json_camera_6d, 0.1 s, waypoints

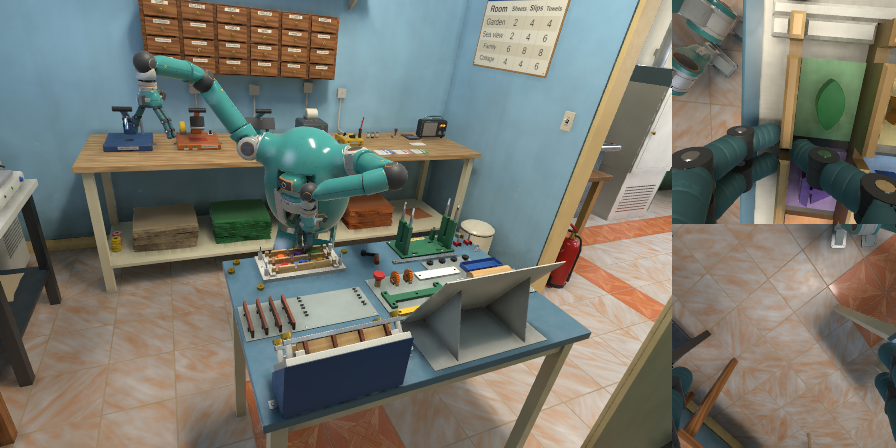R -669 -339 1417, -9 89 45, 97 19 -17, 126, tips 0 -75 146, 12 74 147, -12 74 147. L -120 89 1488, -12 85 51, 39 51 -76, 6, tips 0 12 145, 12 -10 147, -12 -11 146. Base. Camera 805, 9 -89 -45
{"right": {"position": [-0.669, -0.339, 1.417], "rotation": [0.236, -0.420, 0.876, 0.967, 0.185, -0.172], "gripper": 0.126, "thumb": [0.000, -0.075, 0.146], "index": [0.012, 0.074, 0.147], "middle": [-0.012, 0.074, 0.147]}, "left": {"position": [-0.120, 0.089, 1.488], "rotation": [0.912, -0.111, 0.394, 0.392, 0.511, -0.765], "gripper": 0.006, "thumb": [0.000, 0.012, 0.145], "index": [0.012, -0.010, 0.147], "middle": [-0.012, -0.011, 0.146]}, "base": [0.000, 0.000, 0.000]}

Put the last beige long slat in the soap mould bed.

{"right": {"position": [-0.669, -0.340, 1.418], "rotation": [0.236, -0.419, 0.877, 0.968, 0.186, -0.171], "gripper": 0.126, "thumb": [0.000, -0.075, 0.146], "index": [0.012, 0.074, 0.147], "middle": [-0.012, 0.074, 0.147]}, "left": {"position": [-0.120, 0.089, 1.488], "rotation": [0.912, -0.112, 0.394, 0.393, 0.511, -0.765], "gripper": 0.016, "thumb": [0.000, 0.018, 0.145], "index": [0.012, -0.017, 0.147], "middle": [-0.012, -0.017, 0.146]}, "base": [0.000, 0.000, 0.001]}
